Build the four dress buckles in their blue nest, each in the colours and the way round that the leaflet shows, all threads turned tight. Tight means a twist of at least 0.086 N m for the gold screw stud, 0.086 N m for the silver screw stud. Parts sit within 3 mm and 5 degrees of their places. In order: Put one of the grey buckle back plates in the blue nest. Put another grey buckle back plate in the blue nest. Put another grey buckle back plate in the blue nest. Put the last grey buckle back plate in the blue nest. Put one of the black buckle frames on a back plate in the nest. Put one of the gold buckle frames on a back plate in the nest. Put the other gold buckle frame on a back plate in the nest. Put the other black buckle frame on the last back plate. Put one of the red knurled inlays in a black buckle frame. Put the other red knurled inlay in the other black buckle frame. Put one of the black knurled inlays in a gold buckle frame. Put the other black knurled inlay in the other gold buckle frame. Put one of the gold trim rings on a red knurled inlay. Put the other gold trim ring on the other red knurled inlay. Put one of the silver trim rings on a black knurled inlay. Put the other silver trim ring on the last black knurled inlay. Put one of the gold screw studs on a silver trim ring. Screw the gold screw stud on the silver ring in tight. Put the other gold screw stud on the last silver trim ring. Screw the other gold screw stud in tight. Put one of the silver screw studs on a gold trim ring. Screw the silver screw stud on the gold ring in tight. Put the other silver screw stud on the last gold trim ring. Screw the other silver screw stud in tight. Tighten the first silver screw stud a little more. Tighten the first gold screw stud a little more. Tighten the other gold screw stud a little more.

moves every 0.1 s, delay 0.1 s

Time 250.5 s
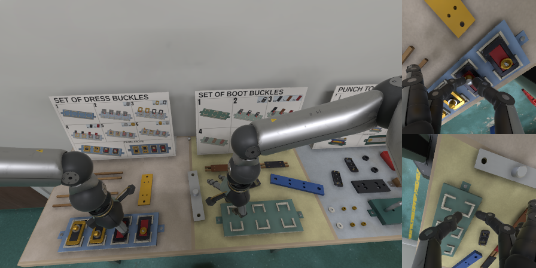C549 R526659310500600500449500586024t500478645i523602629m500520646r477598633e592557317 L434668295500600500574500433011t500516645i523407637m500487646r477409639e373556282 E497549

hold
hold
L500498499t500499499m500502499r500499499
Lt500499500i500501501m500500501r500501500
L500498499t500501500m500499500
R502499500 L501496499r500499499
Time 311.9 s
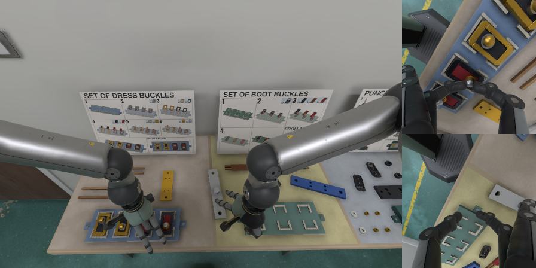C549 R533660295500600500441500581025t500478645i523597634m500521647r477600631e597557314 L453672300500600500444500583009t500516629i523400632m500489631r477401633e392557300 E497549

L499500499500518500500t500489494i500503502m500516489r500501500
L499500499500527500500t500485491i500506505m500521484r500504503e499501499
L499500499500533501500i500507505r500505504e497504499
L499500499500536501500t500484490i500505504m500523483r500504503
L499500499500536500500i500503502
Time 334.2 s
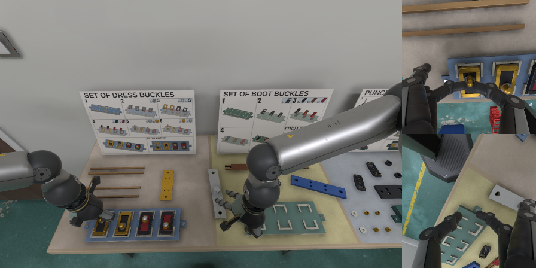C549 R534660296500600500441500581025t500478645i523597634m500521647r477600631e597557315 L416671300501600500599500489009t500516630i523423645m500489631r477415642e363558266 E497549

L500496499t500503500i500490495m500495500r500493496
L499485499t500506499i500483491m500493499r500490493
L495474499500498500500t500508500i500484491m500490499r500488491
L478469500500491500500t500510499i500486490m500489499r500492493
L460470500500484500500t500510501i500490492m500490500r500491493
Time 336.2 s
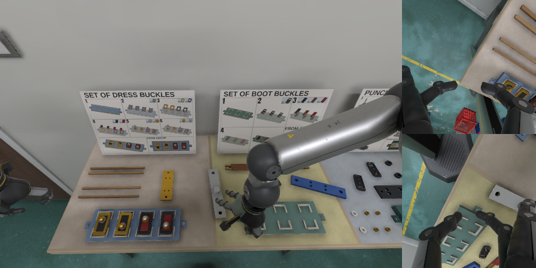C549 R534660296500600500441500581025t500478645i523597634m500521647r477600631e598557315 L373649301500600500590500544040t500530629i523397629m500472631r477397629e355554234 E497549

hold
hold
hold
hold
hold
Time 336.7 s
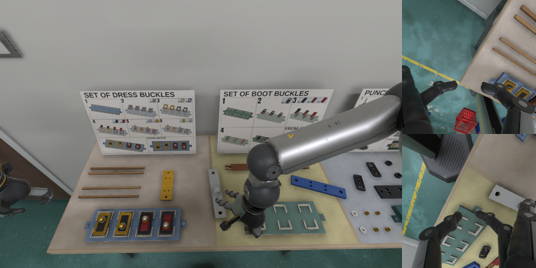C549 R534660296500600500441500581025t500478645i523597634m500521647r477600631e598557315 L373649301500600500590500544040t500530629i523397629m500472631r477397629e355554234 E497549

done
